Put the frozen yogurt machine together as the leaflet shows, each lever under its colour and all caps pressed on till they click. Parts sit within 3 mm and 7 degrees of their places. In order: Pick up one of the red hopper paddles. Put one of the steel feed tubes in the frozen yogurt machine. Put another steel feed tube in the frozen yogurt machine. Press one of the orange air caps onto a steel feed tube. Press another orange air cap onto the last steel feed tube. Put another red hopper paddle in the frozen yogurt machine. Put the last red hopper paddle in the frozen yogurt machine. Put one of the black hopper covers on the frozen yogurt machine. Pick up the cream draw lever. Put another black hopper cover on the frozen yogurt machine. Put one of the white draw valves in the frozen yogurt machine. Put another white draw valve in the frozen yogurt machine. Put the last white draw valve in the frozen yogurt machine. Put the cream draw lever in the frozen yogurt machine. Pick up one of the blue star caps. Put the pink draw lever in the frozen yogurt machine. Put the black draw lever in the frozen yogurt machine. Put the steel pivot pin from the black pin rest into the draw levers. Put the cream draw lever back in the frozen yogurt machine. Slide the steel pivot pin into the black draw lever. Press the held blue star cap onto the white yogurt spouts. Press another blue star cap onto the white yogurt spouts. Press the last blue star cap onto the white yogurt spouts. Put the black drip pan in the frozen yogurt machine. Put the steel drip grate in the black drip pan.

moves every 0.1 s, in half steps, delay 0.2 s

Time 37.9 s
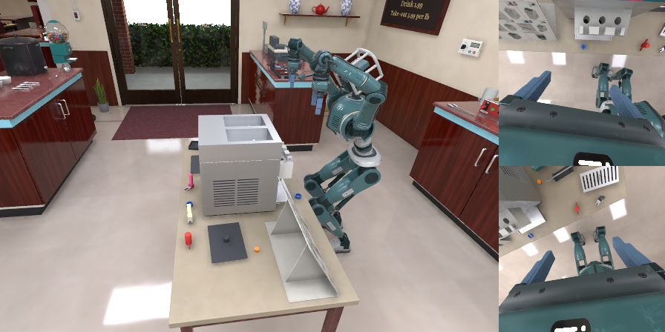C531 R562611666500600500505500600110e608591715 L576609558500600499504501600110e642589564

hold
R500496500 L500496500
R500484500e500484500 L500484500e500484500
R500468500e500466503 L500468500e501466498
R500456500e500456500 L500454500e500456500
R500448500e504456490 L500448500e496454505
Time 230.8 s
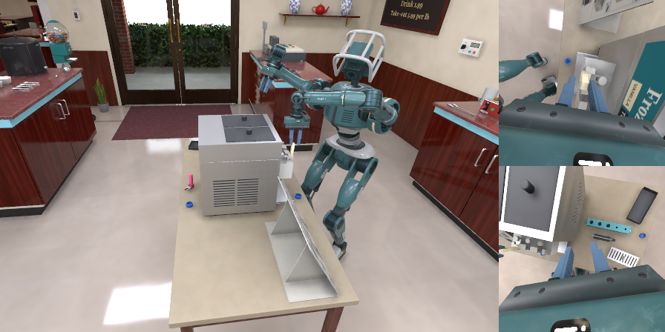C531 R520613635465591477445501584033e541599715 L561648558500599484400499495026e631586534

L555422519505540494500
L540440521504534495530
L516470527503532497500
L490506536504530498500
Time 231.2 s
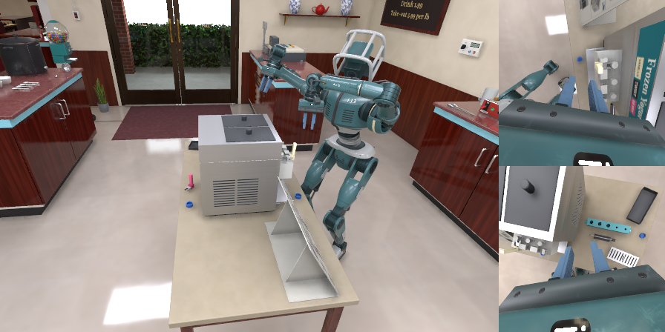C531 R520613635465591477445501584033e541599715 L574630561498599487403501525026e641580531

L468542543504536495500e460516513
L451570548503546497500e446530517
L446588551504552498500e439544516
L449598553506556500500e437554514
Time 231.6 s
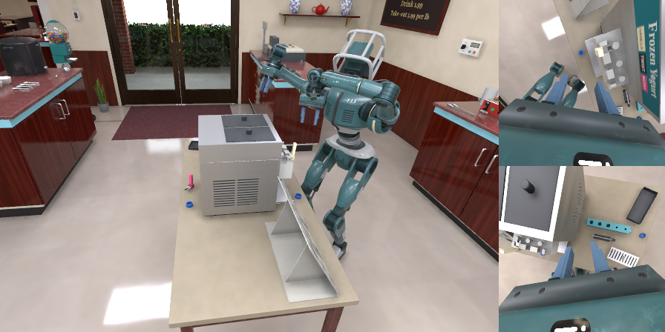C531 R520613635465591477445501584033e541599715 L571633570497599490413503550056e633584534

L454600556504554501500e440556517
L459600560502550501500e442556524
L469598566502542501500e448550529
L483600572502536501500
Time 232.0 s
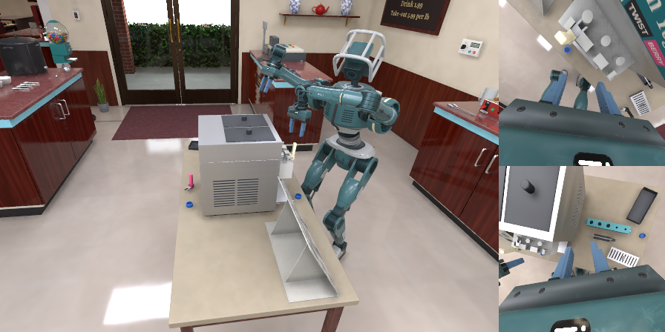C531 R520613635465591477445501584033e541599715 L560654582495600495441501580056e619596538

L500592579502524501500
L520580586
L542564589
L559548588e477506539
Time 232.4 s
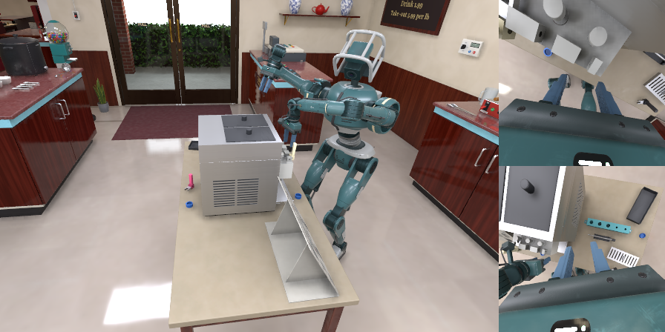C531 R520613635465591477445501584033e541599715 L558675598494600497460500592056e609606546

L565530578e483494535
L561514561
L550504543
L533500526
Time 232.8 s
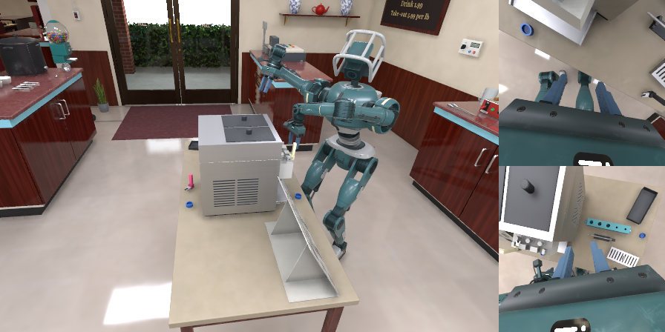C531 R520613635465591477445501584033e541598715 L570684616493600497460500592056e605606554

L518500516500500500500
hold
hold
hold
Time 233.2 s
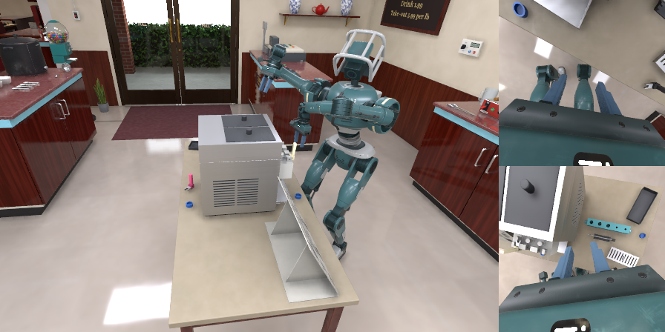C531 R520613635465591477445501584033e541599715 L577684622493600497460500592056e604605556

hold
B497499503
B494497507
B490495511
B486493515
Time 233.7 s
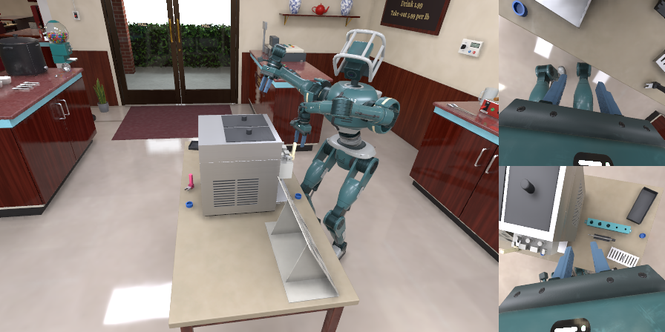C531 R521613635466591477445501583033e540599715 L577684622493600497460500591056e606605557

B481490520
B477488525
B474486529
B471485532
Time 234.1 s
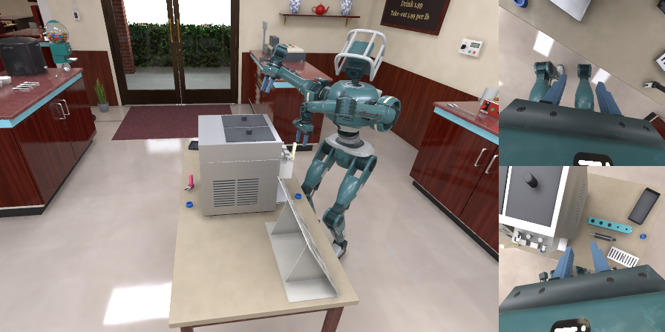C531 R524613635467591475440501580033e540599716 L581684625494600497455500589056e614605563

B467483537
B464481540
B460479544
L500500500 B457477548
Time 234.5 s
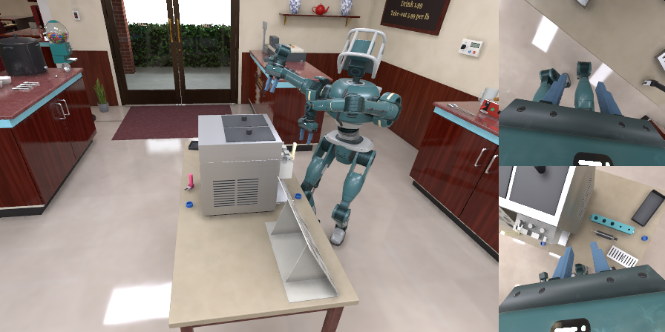C531 R531613636470591471432501574033e538599719 L589684632494600496446500584056e629605574

B454475551
B452473554
B450472557
B447471560
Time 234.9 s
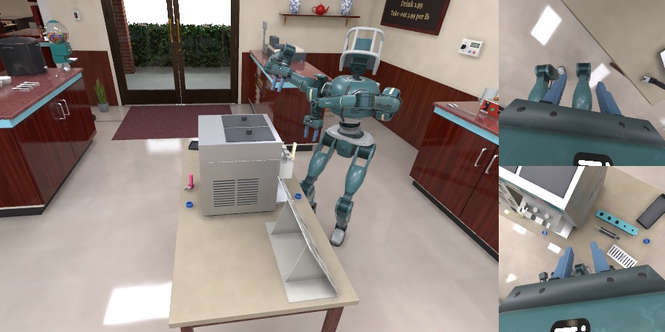C531 R541613639474591467422500563033e535599722 L598684644494600495434500575056e647605593

B444469562
B443468564
B441466567
B440466568
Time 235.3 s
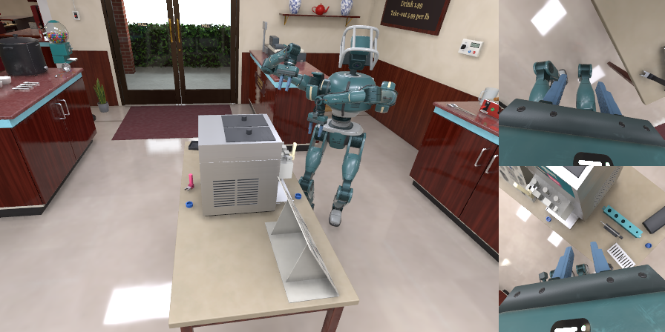C531 R550613644480591464413500549033e532599724 L607684658495600495423500563056e661605612

B438465569
B437464571
B436463573
B436464572
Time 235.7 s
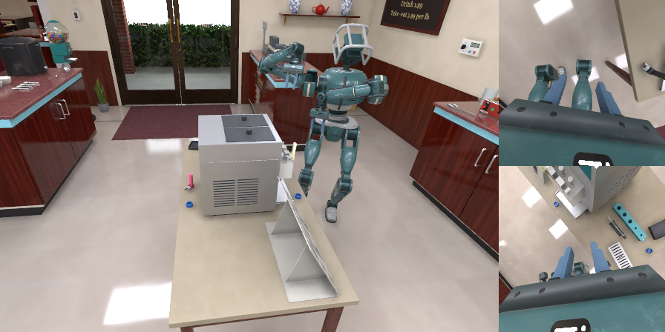C531 R561613653488591460405500530033e527599727 L613684678496600494411500546056e676605644

B436463573
B436463573
B435463573
B436464572
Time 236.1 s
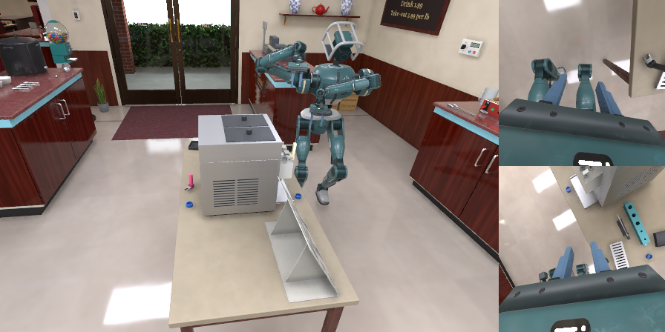C531 R572613665498591458400500506033e519599729 L616684703498600493403500522056e686605691

B437464572
B438464571
B438465570
B439466568
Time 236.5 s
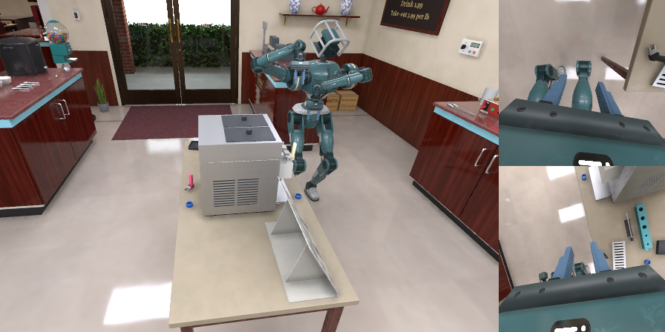C531 R578613677506591459401500486033e514599729 L614684722500600493400500503056e685605719

B441467566
B443468565
B445469563
B447470560
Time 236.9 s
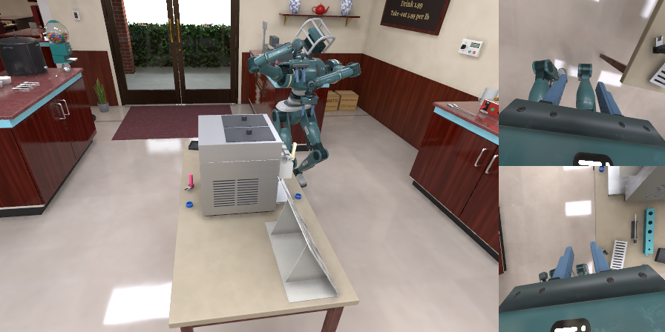C531 R582613692516591461407500463033e507599728 L606684745501600493402500480056e674605762

B449472557
B451474554
B454475551
B457477548
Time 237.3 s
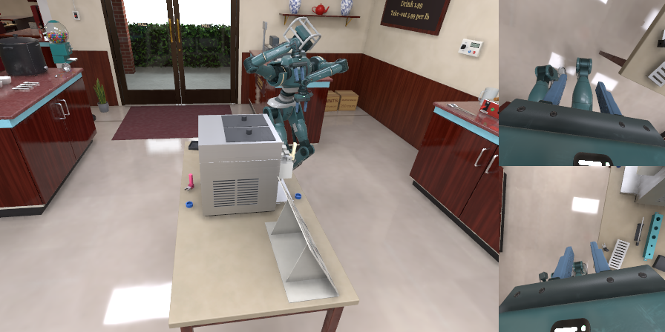C531 R582613703522591464414501449033e503599726 L598684759502600493407500464056e665605783

B461479544
B464481540
B467482537
B470484533
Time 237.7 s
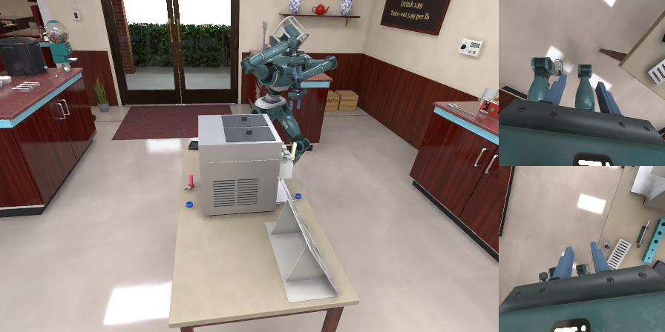C531 R581613713527591468423501437033e500599724 L588684770504600494413500451056e651605805

B474487529
B478489525
B482491520
B485492516
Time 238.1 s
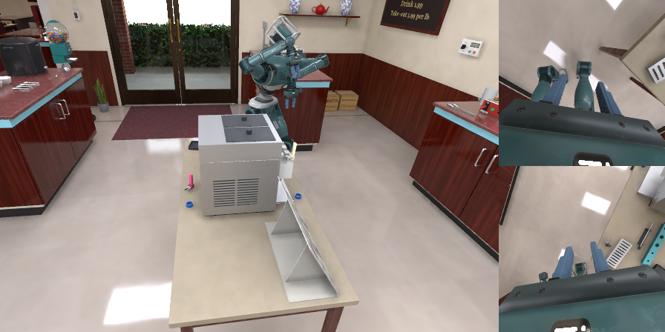C531 R579613720530591471430501428033e497599722 L580684778504600494419500441056e637605820

B489494512
B493497507
hold
B498499502
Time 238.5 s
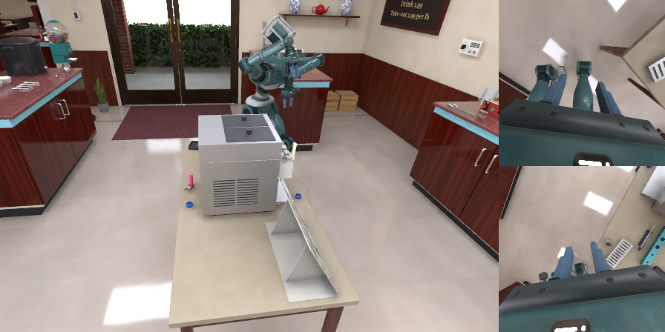C531 R578613722532591473433501425033e496599721 L577684780505600494422500438056e633605824

B495498504
B491497506
B488495509
B484493512
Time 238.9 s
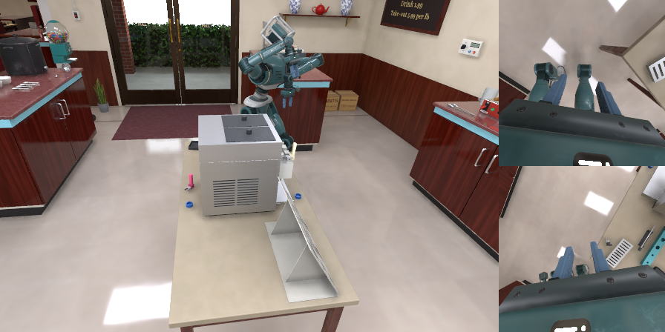C531 R578613723532591473434501425033e495599722 L576684781504600494422500437056e631605826

B480492514
B477491517
B474490520
B471488522
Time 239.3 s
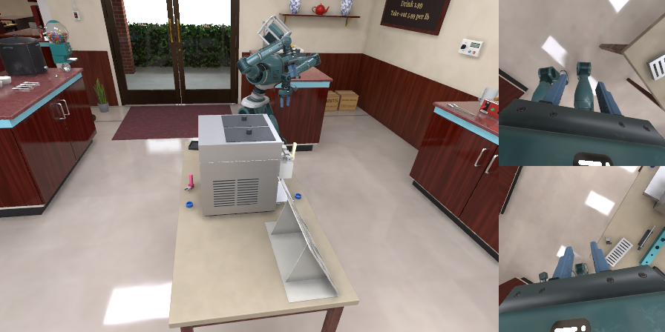C531 R575613726533591474437501423033e493599722 L571684784505600495425500434056e625605830

B468487523
B465486526
B462484529
B459483531
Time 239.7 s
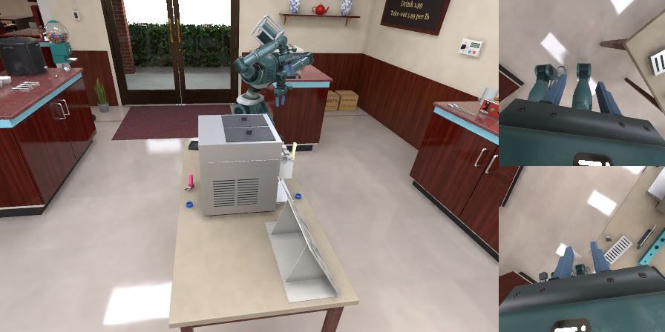C531 R569613733534591477443501418033e486599722 L560684790505600495430500429056e609605842

B456481533
B453480535
B451479537
B449478538
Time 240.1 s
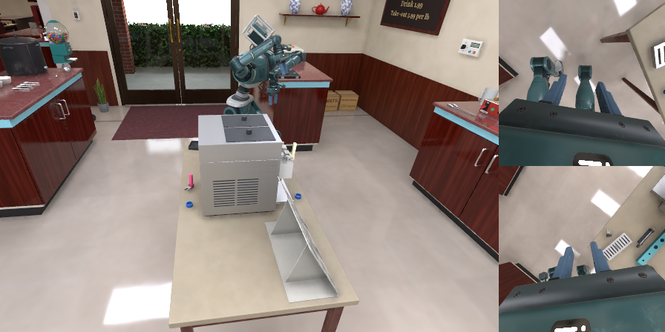C531 R560613740537591480451500413033e479599721 L546684796506600495437500422056e588605853

B446477540
B444476542
B442475544
B440474545
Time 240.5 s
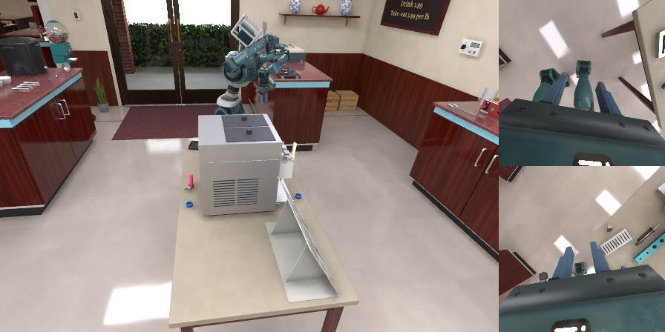C531 R548613748539591485462501408033e469599720 L527684802506600496447500415056e562605863

B438474546
B437473547
B436472549
B435471549
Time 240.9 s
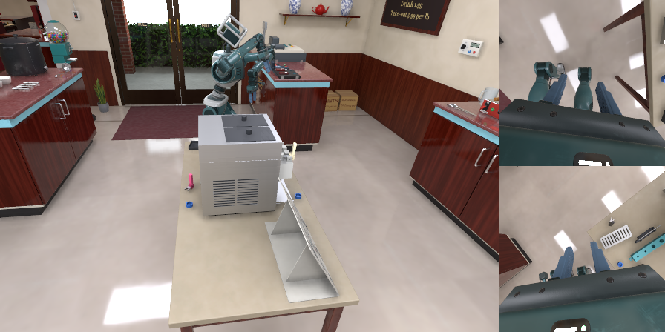C531 R533613756540591490475501403033e459599716 L504684806507600497459500409056e530605872

B434471550
B433471551
B432470551
B431470552
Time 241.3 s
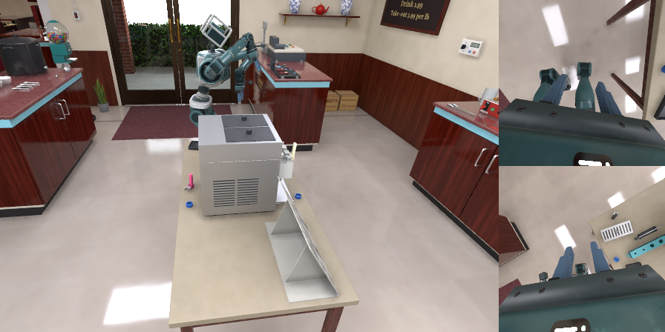C531 R515613761542591496490501400033e448599711 L480684807507600498473500404056e495605876

B431470552
B431470552
B431470552
B431469552
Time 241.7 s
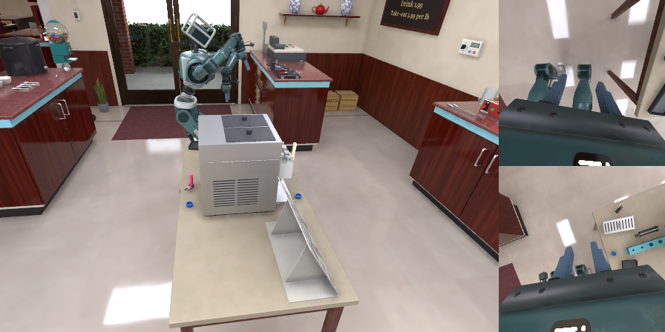C531 R499613764542591502504501400033e440599706 L457684805507600499487500401056e467605875

B431470552
B432470551
B433470551
B434471550
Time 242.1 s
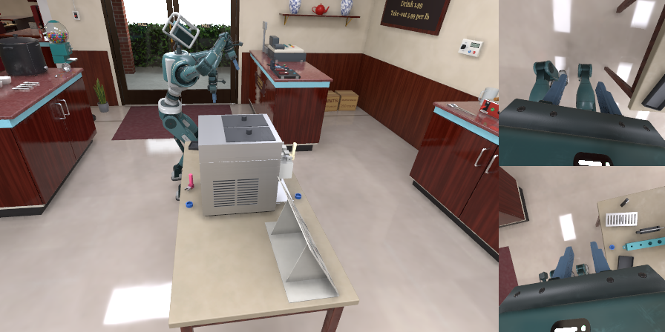C531 R477613764541591510522501402033e429599696 L429684797507600500505500400056e422605866

B435472549
B436473548
B437473547
B439473546
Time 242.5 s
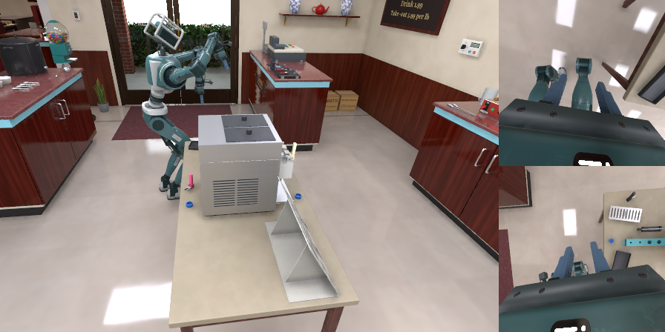C531 R459613761539591516536500407033e422599686 L407684786507600501520500402056e389605854

B441474544
B443475543
B445477542
B447478540
